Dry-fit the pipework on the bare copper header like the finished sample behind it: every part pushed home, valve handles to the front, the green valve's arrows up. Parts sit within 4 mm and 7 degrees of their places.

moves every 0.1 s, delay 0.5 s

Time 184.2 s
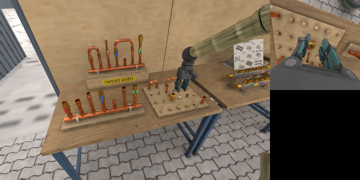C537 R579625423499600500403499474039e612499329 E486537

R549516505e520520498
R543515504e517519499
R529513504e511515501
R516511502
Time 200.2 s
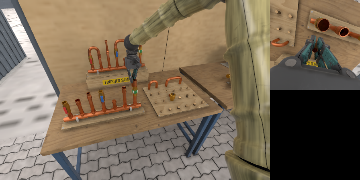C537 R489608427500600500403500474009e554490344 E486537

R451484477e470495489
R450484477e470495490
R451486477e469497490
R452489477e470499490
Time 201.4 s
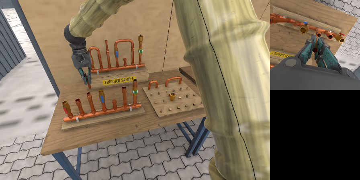C537 R430592400500600500403500474009e515482331 E486537

hold
R501500500
hold
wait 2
R500502496
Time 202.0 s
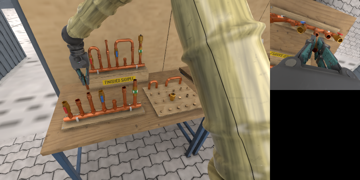C537 R428592399500600500403500474009e514483331 E486537

R500505492
R500508492
R499509494
R499510498
R500509499
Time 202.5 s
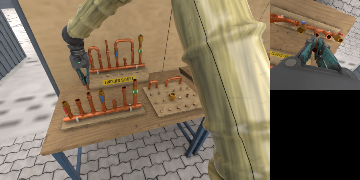C537 R429592399500600500403500474009e514483331 E486537

R500508500
R500508500
R500509500
R500509499
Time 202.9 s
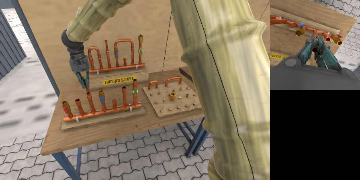C537 R428596396500600500403500474009e513483330 E486537

R500505499
hold
R500504500
hold
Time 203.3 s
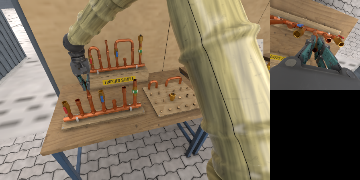C537 R428600396500600500403500474009e512484331 E486537

R500500500500500500500
hold
hold
hold
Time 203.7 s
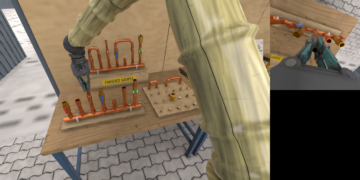C537 R428601396499600500403500474009e512484332 E486537

R500500500500500500519
hold
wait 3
R499497500
R500492500500500499500
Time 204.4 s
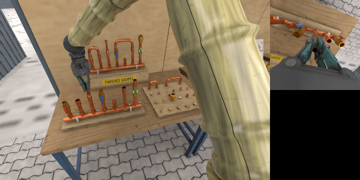C537 R429601396499600500403500474011e512484331 E486537

R500485500
R500479499
R503475500
R508473502500500500511
R518480507
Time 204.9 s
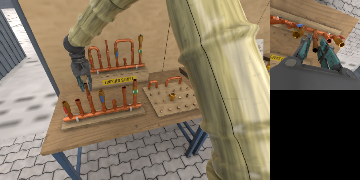C537 R428600396499600500403500474028e512484331 E486537

R530490512
R541500517e531498508
R547504519499501500500
R550506520
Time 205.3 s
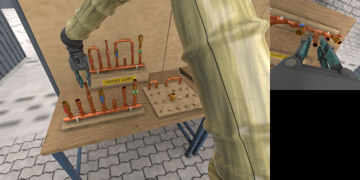C537 R429592396500600500403500474028e513481329 E486537

R550505519500501500500
R550505519
R550505520500501500500e533502506
R549506520e533503507
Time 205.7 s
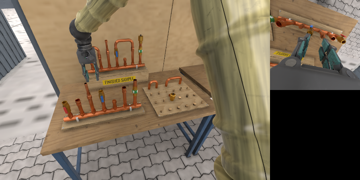C537 R441587401500600500403500474039e523478329 E486537

R549505520500501499500e531503506
R549505519e530504504
R550505519501501499500e530505504
R550506520
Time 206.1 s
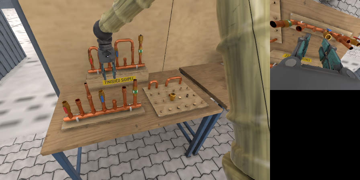C537 R465590410500600500403500475039e541478332 E486537

R549507520500501500500
R547513519500501500500
R545519518e524512509
R544525517500501499500e523515511
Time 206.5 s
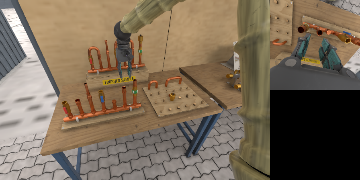C537 R487592419500600500403500477039e555480334 E486537

R542528517500502499500e521517512
R541530517
R540530516
R541530515
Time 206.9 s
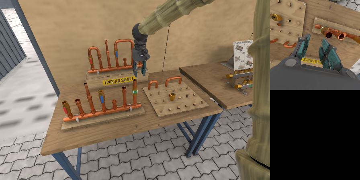C537 R506596426499600500402499478039e564483336 E486537

R541529516501501500500
R541530517e521522512
R541530516500501500500e521524512
R542530516e519524511
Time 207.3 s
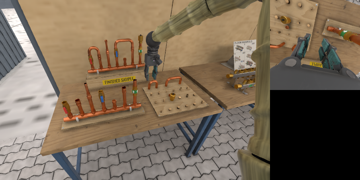C537 R524608433500600500402500480039e574490341 E486537

R541529516e518524511
R537528515501501500500e516523511
R534528513e514523510
R525524510e510519508
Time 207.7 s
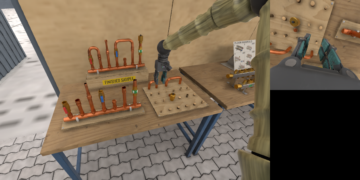C537 R545623441500600500402500481039e585502348 E486537

R515517506e505513506
R506508502e501505503
Re500501501
hold
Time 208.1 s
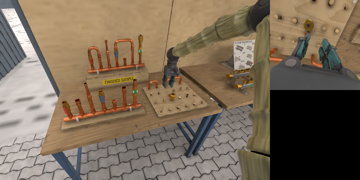C537 R560634447499600499402499482039e591510351 E486537

hold
R500500500
hold
hold
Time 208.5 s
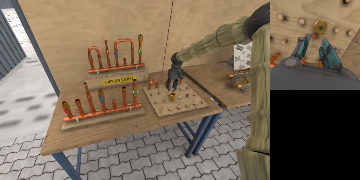C537 R568642450500600500402499482039e594516354 E486537

hold
hold
R498499499
hold
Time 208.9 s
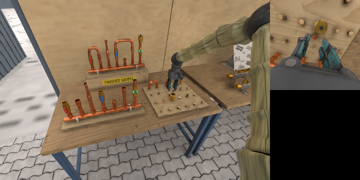C537 R568642450500600500402500482039e594516354 E486537

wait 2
R500496494500500500518
R501493486
R502493477
R503495473
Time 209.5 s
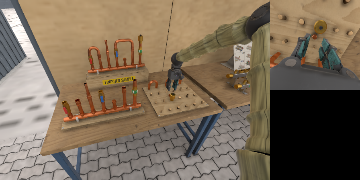C537 R568642450500600500402500482039e594516354 E486537

R502500478e508489488
R501503485e506496494
R501503493e503499498
hold
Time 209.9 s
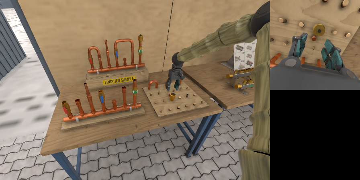C537 R568640446500600500402500482057e595513352 E486537

R499499499
hold
hold
hold
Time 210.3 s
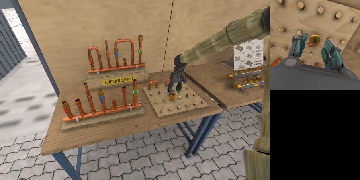C537 R569641437500600500402500482057e598509347 E486537

R500508500
R500518500
R500525500
R500525500
R499519500
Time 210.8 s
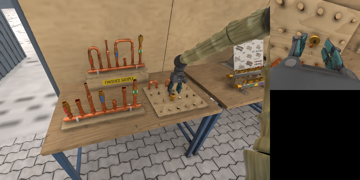C537 R569641437500600500402500482057e598508347 E486537

R499512499e500508505
Re501504502
R500501499
hold
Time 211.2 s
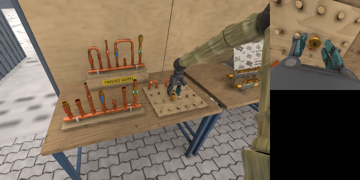C537 R569647437500600500402500482057e597512349 E486537

R499500500500500499460
R499500500500500499460
R500499500500500500460
R500499499500500500460
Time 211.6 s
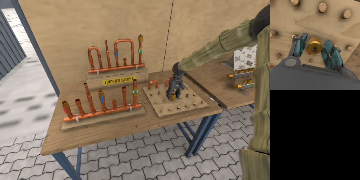C537 R569653437500600500402500482057e597515352 E486537

R500499499500500500490
R499499499500500500490
R499498500500500500490
R500494500
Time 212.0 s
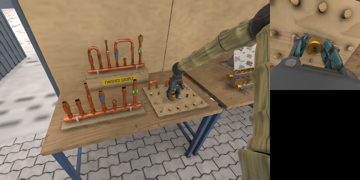C537 R569653437500600500402500482038e596515352 E486537

R500489500
R499483499
R498478499
R495472499e503487489
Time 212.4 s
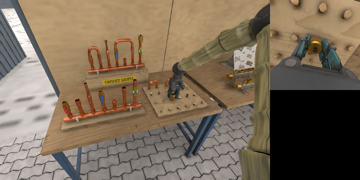C537 R569653437500600500402500482037e596515352 E486537

R490468497
R479466494
R468465490500499500500
R462465489
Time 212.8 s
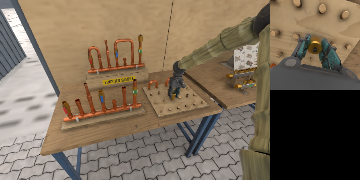C537 R569650437500600500402500482037e596513350 E486537

R460465489500498500500e483479490
R460467488e484481491
R460468489499499500500e483481491
R460468488499498500500e482482491
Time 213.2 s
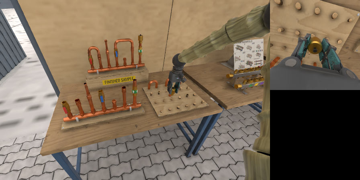C537 R564637436500600500402500482037e595505346 E486537

R459467488e481482490
R459467488500499500500e481483489
R460467489500499500500
R460468489500498500500
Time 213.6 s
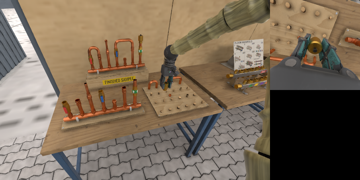C537 R548622432500600501402500480037e588495341 E486537

R460467489
R460467488500498501500
R460468488e483489492
R461472489500499500500e483491494
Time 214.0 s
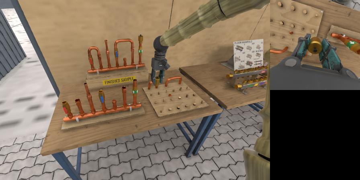C537 R528607426501600500403501478037e577486336 E486537

R464479490499499500500e481493496
R472489492499499500500e484496498
R481497495
R491500498
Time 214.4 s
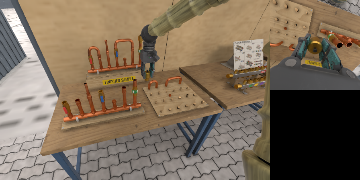C537 R513595422500600500403501475037e570481332 E486537

hold
hold
hold
R500502495
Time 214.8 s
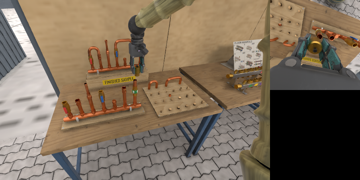C537 R498586418501600500403501474037e563478330 E486537

R501505491
R501508491
R500509493
R500509497
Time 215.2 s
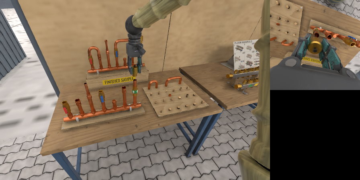C537 R496586418500600500403500474037e561478330 E486537

R500508499
R500509499
R500510499
R499511500
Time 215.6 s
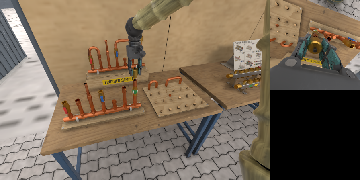C537 R496588415500600500404500474037e561477329 E486537

R499510500
R500506500
hold
hold
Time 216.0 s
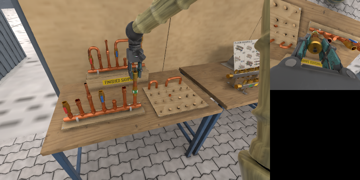C537 R496592414500600500403500474037e560478330 E486537

hold
R500500500
hold
hold
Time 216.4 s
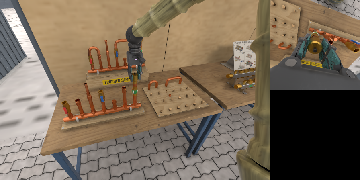C537 R496596415500600500403500474037e560478332 E486537

hold
R500499500
hold
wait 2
R499500499500500500516
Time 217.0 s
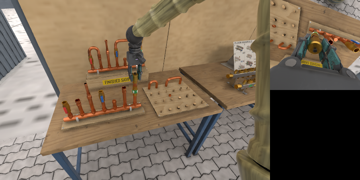C537 R496596415500600500403500474037e560478331 E486537

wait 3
R500498500
R500494500
R500488500
R499481499
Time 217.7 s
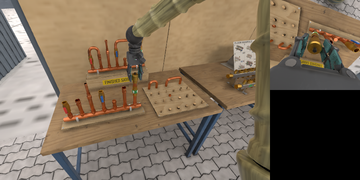C537 R496596414500600500403500474054e560478331 E486537

R500475500
R505473502
R512475506500500500486
R524486512e518502498
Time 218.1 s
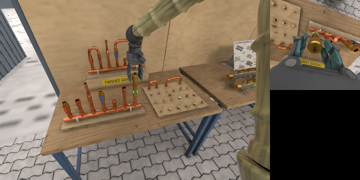C537 R496595414500600500403500474054e560478331 E486537

R534499517e523507504
R541515521500500500500e524512509
R541525521e522515513
R538534519
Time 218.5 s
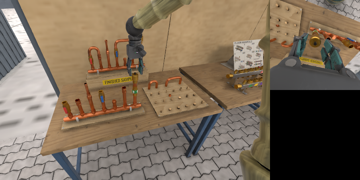C537 R497585415500600500403500474054e562475327 E486537

R535538518
R534541517
R533540517
R533541516e515522518
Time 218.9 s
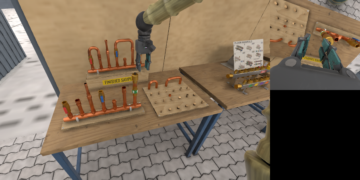C537 R513585423500600500403500474040e572480330 E486537

R533541516e517524518
R533540517
R533540517
R533541516
